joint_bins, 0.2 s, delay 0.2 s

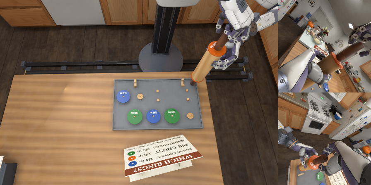R joints 118 15 -79 74 103 -78 15, 548 56 420, 0 0 -100, 63 77 0, 36, tips 15 21 124, 24 72 125, 6 72 125, -10 41 65, -22 39 59. L joints 57 58 -60 124 15 -20 149, 548 63 286, 17 -99 0, -99 -17 -1, 52, tips 16 -14 124, 25 -81 126, 7 -82 125, -10 -43 56, -22 -42 51. Torso joints 700. Base. Camera 920 -243 880, -35 1 -94, 3 100 0

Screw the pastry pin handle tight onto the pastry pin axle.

125 107 138 83 150 93 47 82 128 131 128 128 124 128 128 124 128 128 128 128 128 128 128 127 128 129 128 127 128 128 101 128 128 128 128 128 128 128 128 128 128 128 128 128 128 128 129 128 128 128
